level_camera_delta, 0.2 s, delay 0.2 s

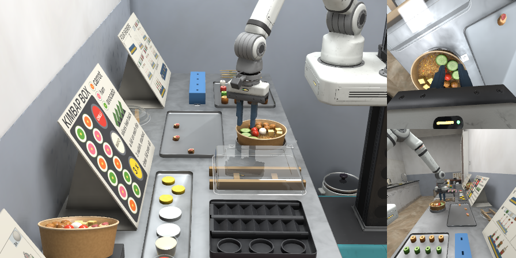R 152 574 1366, -1 100 0, -92 -1 39, 28. Base. Camera 664, 0 40 92, 100 0 0

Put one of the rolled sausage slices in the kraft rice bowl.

R403504480500477500501 B500500500
